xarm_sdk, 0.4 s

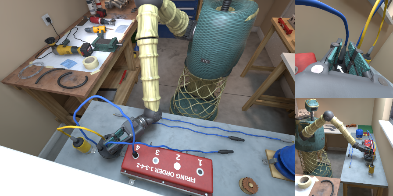R 979 -165 988, 95 -32 0, -32 -95 0, 20. Base. Camera 1038 97 1536, -49 -37 -79, -52 85 -8
arm.set_servo_cartesian([978.5, -165.1, 987.6, -18.1, -89.8, 179.3])
arm.set_gripper_position(154)
base.move(0.0, 0.0, 0.0)

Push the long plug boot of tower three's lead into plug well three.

arm.set_servo_cartesian([954.3, -157.5, 988.8, -49.0, -89.7, 210.3])
base.move(0.1, 0.0, 0.0)
